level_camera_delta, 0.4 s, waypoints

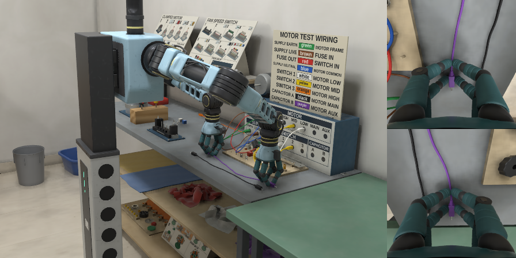R 266 621 1527, 0 100 0, 86 0 51, 0, tips 18 -8 129, 19 6 129, -19 12 130, -19 -12 131. L 80 620 1835, -1 100 0, -86 -1 -52, 0, tips 18 8 130, 19 -6 130, -19 -12 131, -19 13 130. Base. Camera 1437, 0 27 96, 100 -1 0

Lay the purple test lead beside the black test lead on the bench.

R500500500500500500520t500490502i500513502m500506501r500494501 L500500500500500500519t500510502i500489501m500494500r500506500 B500500500
